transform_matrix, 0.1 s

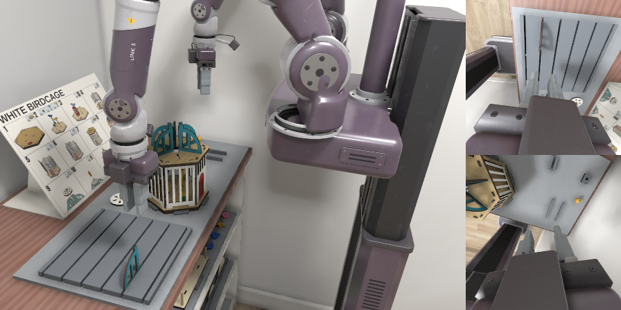R 397 -215 270, 1 0 -100, 50 -87 0, 39. L 373 270 166, -1 -1 -100, 100 -10 -1, 20. Base. Camera 29 847 625, 22 -86 -46, -96 -27 4
right matrix: 0.867 0.498 0.008 0.397 0.498 -0.867 -0.001 -0.215 0.007 0.005 -1.000 0.270; gripper: 0.039
left matrix: 0.099 0.995 -0.010 0.373 0.995 -0.099 -0.010 0.270 -0.011 -0.009 -1.000 0.166; gripper: 0.020
base: 0.000 0.000 0.000

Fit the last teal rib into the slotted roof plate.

right matrix: 0.867 0.497 0.008 0.396 0.498 -0.867 -0.002 -0.215 0.006 0.005 -1.000 0.270
left matrix: 0.030 1.000 -0.006 0.364 1.000 -0.030 -0.002 0.311 -0.002 -0.006 -1.000 0.141
